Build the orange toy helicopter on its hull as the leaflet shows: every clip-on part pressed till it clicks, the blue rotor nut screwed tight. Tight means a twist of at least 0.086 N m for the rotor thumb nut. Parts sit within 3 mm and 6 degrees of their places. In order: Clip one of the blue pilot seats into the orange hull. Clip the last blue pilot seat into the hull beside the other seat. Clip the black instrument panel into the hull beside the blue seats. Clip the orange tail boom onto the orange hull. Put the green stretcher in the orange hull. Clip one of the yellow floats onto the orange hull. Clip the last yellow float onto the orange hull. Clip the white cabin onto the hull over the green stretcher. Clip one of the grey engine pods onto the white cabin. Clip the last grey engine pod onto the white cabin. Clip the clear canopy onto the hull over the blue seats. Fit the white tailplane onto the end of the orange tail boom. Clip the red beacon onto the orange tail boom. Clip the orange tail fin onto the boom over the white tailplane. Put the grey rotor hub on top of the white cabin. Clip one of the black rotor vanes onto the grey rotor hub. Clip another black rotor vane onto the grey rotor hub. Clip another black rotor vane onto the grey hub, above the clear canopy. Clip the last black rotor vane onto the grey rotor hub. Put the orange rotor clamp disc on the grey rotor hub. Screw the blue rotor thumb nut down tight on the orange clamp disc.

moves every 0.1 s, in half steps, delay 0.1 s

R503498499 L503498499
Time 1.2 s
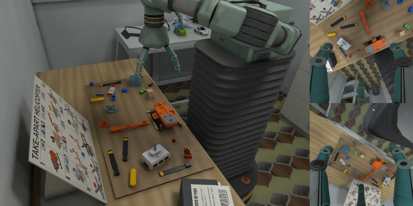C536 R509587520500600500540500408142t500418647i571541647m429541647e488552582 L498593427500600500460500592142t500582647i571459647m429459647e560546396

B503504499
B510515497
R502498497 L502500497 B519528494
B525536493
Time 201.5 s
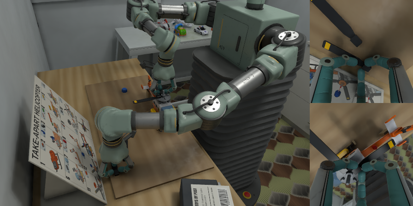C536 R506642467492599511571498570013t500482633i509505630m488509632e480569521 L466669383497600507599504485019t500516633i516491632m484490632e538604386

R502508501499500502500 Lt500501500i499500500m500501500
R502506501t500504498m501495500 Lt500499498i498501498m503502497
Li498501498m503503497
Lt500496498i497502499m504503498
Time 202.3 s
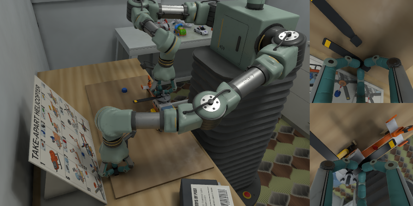C536 R506643466491599511571499570012t500482633i509505630m488509632e480570521 L466669383497600507599504485014t500516633i511494631m486490633e538604386

R502500501t500501500m501500500
R502498501t500498500i501501500m499501500
Rt500497500i503501500m498501500
R502494501
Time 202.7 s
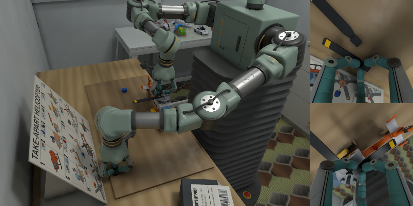C536 R506643466491599511571499570015t500481632i510505630m488509631e480569521 L466669383497600507599504485014t500516633i511494631m486490633e538604386

R502486501
R502478501m498501501
R502474501t500501500i503502501
R508476503i503503502m498500501 L505490503
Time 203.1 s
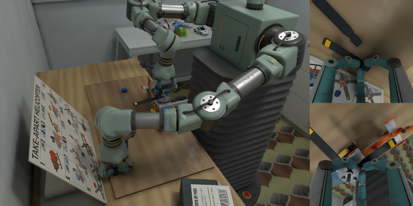C536 R506640466491599511571499570018t500479632i512506630m486510632e480568521 L466669383497600507599504485014t500516633i511494631m486490633e538604386

R521482504i503503502 L505478503500502500500t500497498m502505497
R527492506t500501500 L510464511500512500500
R526502505i502501501m499500500 L518454524500530500500
R517512504 L527452539500548500500
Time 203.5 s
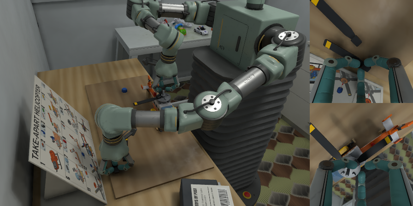C536 R509639467490599511571499570021t500481633i515509632m484510632e481567520 L467665384498600507598504479014t500516633i511494631m485490633e540602383

R508520503 L535454552500566500500
R503522502 L542460561501578498500
L544464564501584498500
R502504504 L544466567501586498500
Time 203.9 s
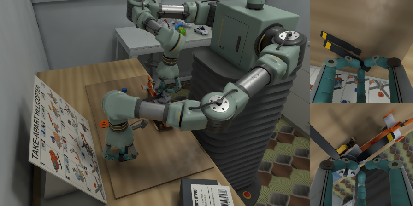C536 R509641466490599510571500570020t500483630i516509632m484510632e480569519 L473658393500600507582504442014t500516633i511494631m485491632e543599378

R504490505t500498503 L544468567501586498500
R504478505t500497504 L544468567501586498500
R502470504 L546468566500584500500
R493470510500498500500 L546468566500584500500
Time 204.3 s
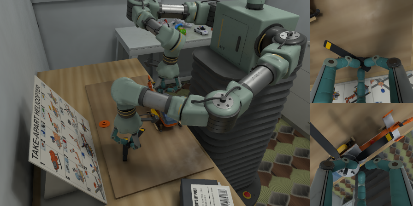C536 R510639467491599511571499570022t500480633i516509632m484510632e481567520 L480653403504600506545504411014t500516633i511494631m485491632e544595375

R479480525498496499500t500500499 L546468568500586500500
R459490545498492496500t500501499 L544468567499586497500
R438496562496486495500 L544468567499586497500
R421500580496484495500 L543468569499586497500
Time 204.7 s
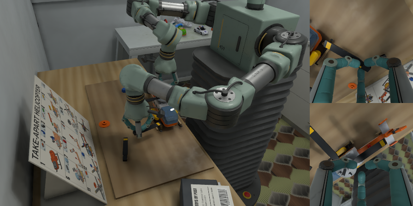C536 R504636472492599510568499573022t500481633i516509632m484510632e480565529 L487649414507600503498503400014t500516633i511494631m485491632e543590375

R408502593493480496500 L545468570500586500500
R401502600494480494500 L546468568500586500500
R399500604493478493500 L546468566500584500500
R397500603494478494500 L546468566500584500500
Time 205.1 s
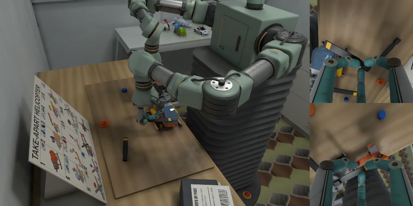C536 R488637488495600505560499580022t500481633i516509632m484510632e481564552 L495644425507600500451503413014t500516633i511494631m485491632e541585376

R397500603494478494500 L546468566500584500500
R401502600494480494500 L546468566498586499500
R407502592494482494500 L547468564498586499500
R424508577496484495500 L547468564498586499500
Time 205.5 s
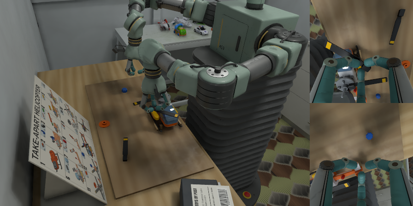C536 R472638504498600501550500587022t500481633i516509632m484510632e486565571 L502639435506600496416503446014t500516633i511494631m485491632e538578380

R444516557497488498500 L547468564501586498500
R468518534498492499500 L546474561501582498500
R485514516 L542482556500576500500
L536498547500564500500
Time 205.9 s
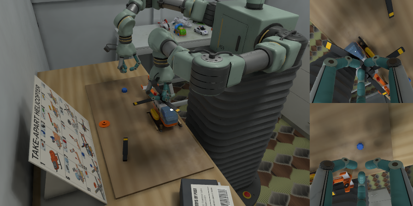C536 R464641512500600500545500589022t500481633i516509632m484510632e488567577 L509635446504600493401503490014t500516633i511494631m485491632e534572385

L525516531500544500500
L517524518501526498500
hold
L505508503
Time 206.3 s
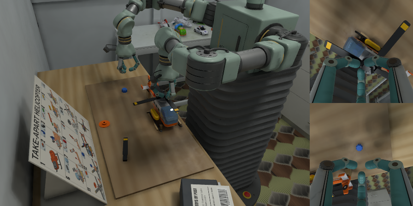C536 R464641512500600500545500589022t500481633i516509632m484510632e488567577 L512638450503600492401504511014t500516633i511494631m485491632e532573388

hold
hold
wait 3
R504496498 L502498497
R505496496
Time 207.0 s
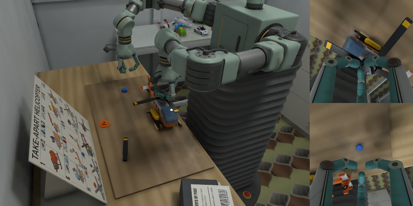C536 R464641512500600500545500589022t500481633i516509632m484510632e488567577 L512638450503600493401504511014t500516633i511494631m485491632e532573388

L503498495
L502498497
hold
hold
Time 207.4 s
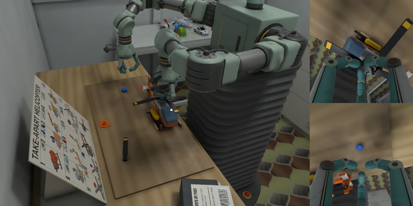C536 R464641512500600500545500589022t500481633i516509632m484510632e488567577 L511638450503600493401504511014t500516633i511494631m485491632e532573388

L503502499495504497500
L503504499492508495500
L503510499492508495500
L501512498
hold
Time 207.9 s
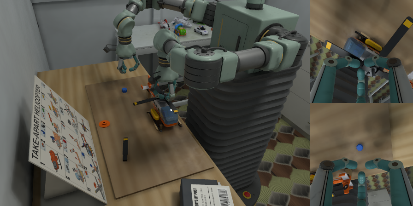C536 R464641512500600500545500589022t500481633i516509632m484510632e488567577 L511640450505599489401507514014t500516633i511494631m485491632e531573390

L504504498
hold
hold
L503498499
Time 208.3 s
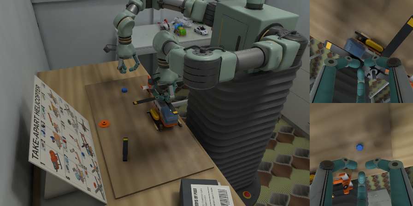C536 R464641512500600500545500589022t500481633i516509632m484510632e488567577 L512641449505599488401507515014t500516633i511494631m485491632e531573390

hold
L503502499
L503510499501502503500
L504514498
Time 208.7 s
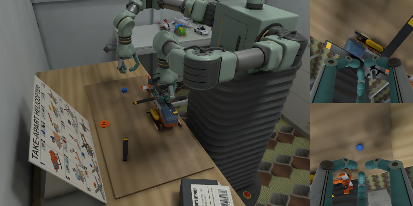C536 R464641512500600500545500589022t500481633i516509632m484510632e488567577 L511641449505599488401507515014t500516633i511494631m485491632e531574390

L504514498
L503512499
hold
hold
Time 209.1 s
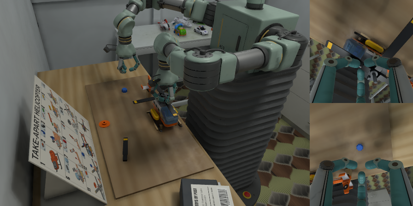C536 R464641512500600500545500589022t500481633i516509632m484510632e488567577 L511643449504599489401506515014t500516632i511494631m485490632e531574390

hold
L503502499t500499500m501503500
L503498499t500500501m500501500
Lt500502500i501499500m499499500
L503496499i502499500m498499500
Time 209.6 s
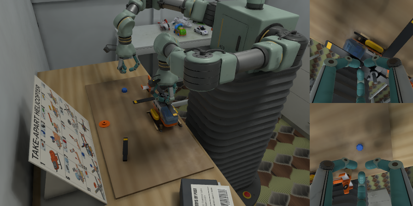C536 R464641512500600500545500589022t500481633i516509632m484510632e488567577 L511643449504599489401506515015t500516632i511494631m485490631e531574390

L503488499t500502500
L504480498
L504474498t500501500i503498500m500501500
L506474499i504498501m501502500
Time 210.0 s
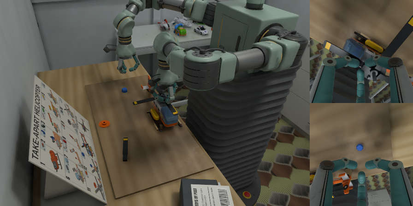C536 R464641512500600500545500589022t500481633i516509632m484510632e488567577 L511641449504599489401506515018t500518632i512493631m484489631e531574390

L516478505t500501501m500501501e500496500
L526484512i502499501m500501501
L527496513i501499501
L522506510
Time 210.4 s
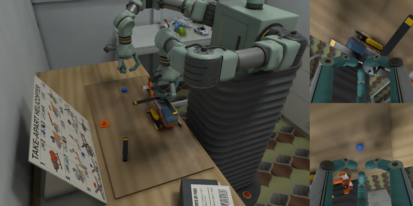C536 R464641512500600500545500589022t500481633i516509632m484510632e488567577 L514638450504599489401506515021t500519633i516491632m484490632e531572391

L513518506
L506522502
L503518499
hold
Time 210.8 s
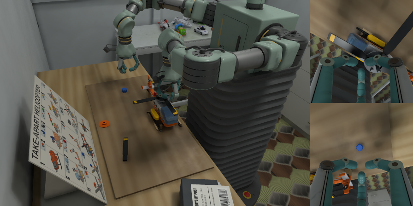C536 R464641512500600500545500589022t500481633i516509632m484510632e488567577 L515640451504599488401506515021t500518632i516491632m484491632e531574391

L506496499t500502502
L506484499t500503503
L506472499t500504503
L504466498
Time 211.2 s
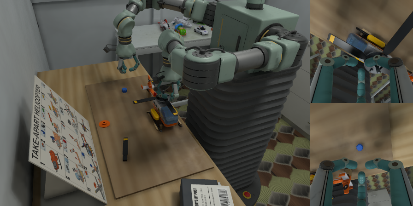C536 R464641512500600500545500589022t500481633i516509632m484510632e488567577 L515640451504599489401506515022t500519633i516491632m484491632e531573391

L499458494500494500500t500500501
L493456488500484500500t500499499
L483470475500464500500
L474488464502444501500
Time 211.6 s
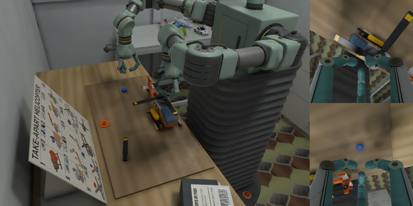C536 R464641512500600500545500589022t500481633i516509632m484510632e488567577 L515633451505599489401506510022t500520633i516491632m484491632e532569390

L465508451503428499500
L460522445502418501500
L457528441502414501500
R503496499 L457532441501412503500
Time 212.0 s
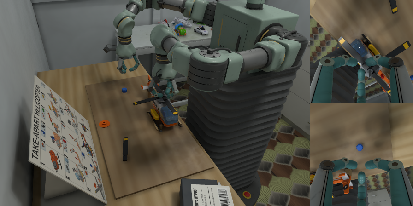C536 R464641512500600500545500589022t500481633i516509632m484510632e488567577 L509635443509599492405506471022t500519632i516491632m484491632e535574384

L458532439501410503500
R503496499 L458532439501410503500
L457532438501410503500
L457532438499410502500
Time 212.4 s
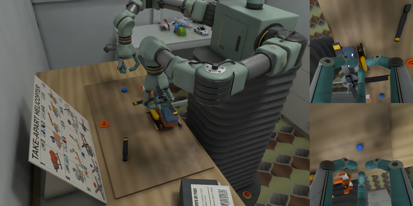C536 R464641512500600500545500589022t500481633i516509632m484510632e488567577 L501640434510599498431505428022t500519632i516491632m484491632e539581379

L456530440499410502500e516548487
L457530441499410502500
L458532439501410503500
L458532439501410503500
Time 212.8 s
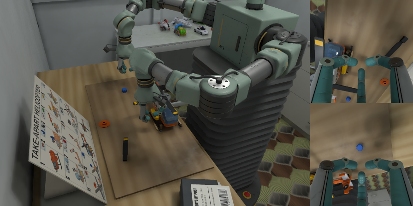C536 R464641512500600500545500589022t500481633i516509632m484510632e488567577 L494645425510599502469505405022t500519632i516491632m484491632e541587377

L457532441499410502500
L457532441499410502500
L457532441499410502500
L458530439498410503500
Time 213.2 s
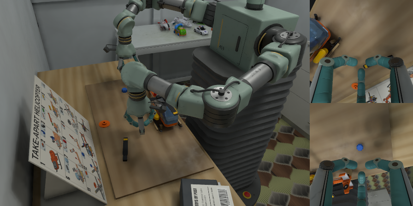C536 R464641511500600500545500589022t500481633i516509632m484510632e488567577 L486651415507600507526505404022t500519632i516491632m484491632e543595376

L457530441497410501500
L459530442497412501500
L461530446497416501500
L465530451499424502500
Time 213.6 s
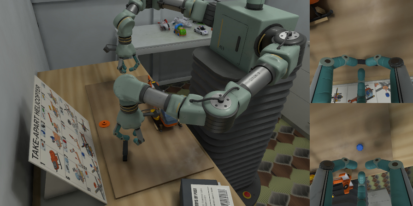C536 R464641511500600500545500589022t500481633i516509632m484510632e488567577 L478657405503600508570503429022t500519632i516491632m484491632e543599378

L473532461499442502500
L483534472499458502500
L491526485
hold
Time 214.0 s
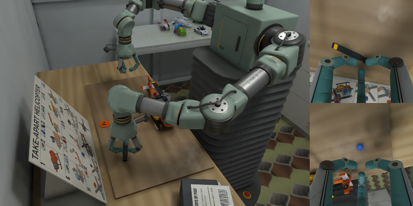C536 R464641511500600500545500589022t500481633i516509632m484510632e488567577 L473662399500600508589503455022t500519632i516491632m484491632e543603380

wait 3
Lt500502500i502499500m498499500
hold
Li502499500
hold
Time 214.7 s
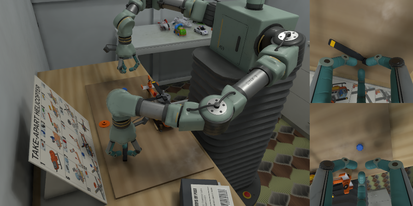C536 R464641511500600500545500589022t500481633i516509632m484510632e488567577 L473664398500600507590503457026t500521632i518490632m482490632e542604380

L504504501500498500500
L504518501
L504528501
L503528502
L502520501499500502500
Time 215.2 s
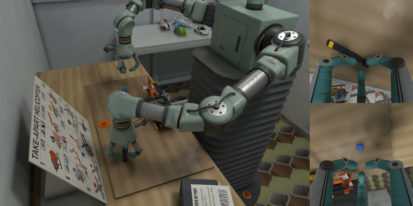C536 R464641511500600500545500589022t500481633i516509632m484510632e488567577 L473667399500600507591503458026t500521632i518489632m482490632e543606381

hold
hold
hold
hold
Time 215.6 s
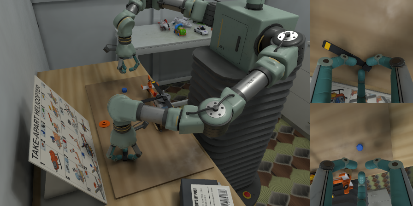C536 R464641511500600500545500589022t500481633i516509632m484510632e488567577 L473669399499600507591503458026t500521632i518489632m482490632e543607382

Lt500495500i496502500m504502500
hold
Lt500495500i496502500m504502500
Lt500496500i496502500m504503500
Lt500500499i499501499m501501499
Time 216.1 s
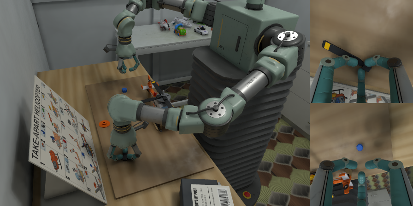C536 R464641511500600500545500589022t500481633i516509632m484510632e488567577 L473669399499600507591503458018t500516633i515492632m485491633e543607382

Lt500499498i498501498m503503497
hold
L503498499t500497499i497502499m504503498
hold
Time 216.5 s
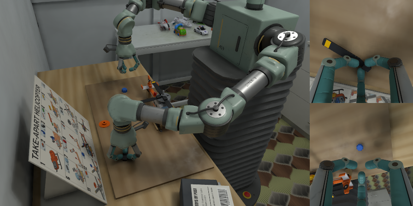C536 R464641511500600500545500589022t500481633i516509632m484510632e488567577 L473669399499600507591503458016t500517632i512493631m486491632e543607382

Lm503504498
L503496499
L503484499
L503468499
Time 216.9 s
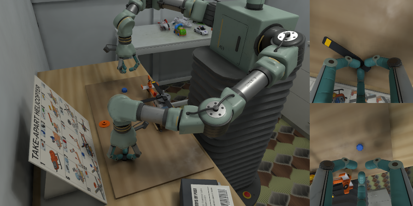C536 R464641511500600500545500589022t500481633i516509632m484510632e488567577 L473669399499600507591503458014t500516632i510494630m486490633e543607381

L503444499
L506422502
L511398512500506500500
L523386527500516500500
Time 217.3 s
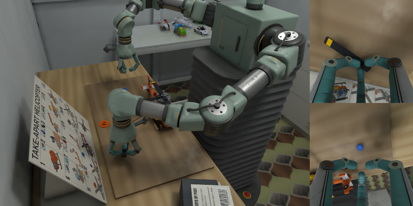C536 R464641511500600500545500589022t500481633i516509632m484510632e488567577 L473660399499600507591504458014t500517633i510494630m486490633e543601379

L542392553500530500500
L558410576501542498500
L569432595501554498500
L575448604499558497500e493480503
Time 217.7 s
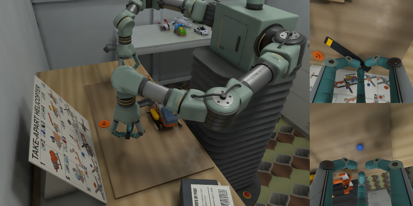C536 R464641511500600500545500589022t500481633i516509632m484510632e488567577 L479644408500600507582504443014t500517633i510494630m486491633e544592375

L579458609499562497500
L580460612501562498500m502505497
L582462613501562498500
L582462613501562498500
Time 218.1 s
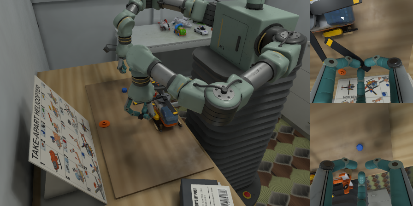C536 R464641512500600500545500589022t500481633i516509632m484510632e488567577 L492637425503600506558503418014t500517633i510494630m486491633e542589377

L582462613498564499500
L581464610498564499500
L582468613500564500500
L579478609501562498500
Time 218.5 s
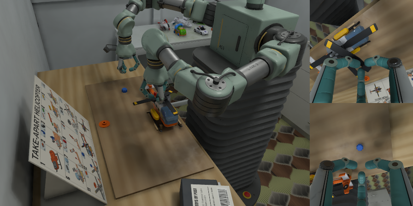C536 R464641512500600500545500589022t500481633i516509632m484510632e488567577 L505631444505600503525502403014t500517633i510494630m486491633e535585384

L571506596501554498500
L558532576501544498500
L538550548501528498500
L521552526
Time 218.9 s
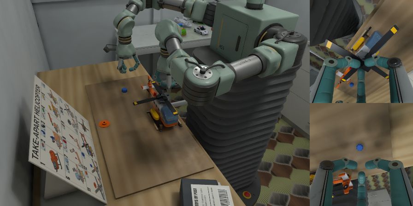C536 R464641512500600500545500589022t500481633i516509632m484510632e488567576 L515633459506600502496502400014t500517633i510494630m486491633e530588393

L509538508
hold
hold
hold
